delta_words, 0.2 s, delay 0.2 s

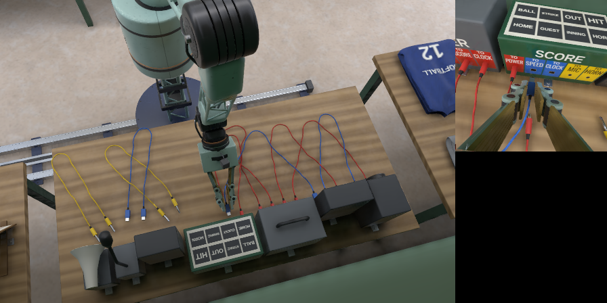R 25 1240 316, 16 76 -63, -97 0 -24, 15. Base. Camera 1302, 2 92 38, 100 -2 0

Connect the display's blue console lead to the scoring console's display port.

R right 6 near 24 tipaway 0 close 15 B500500500
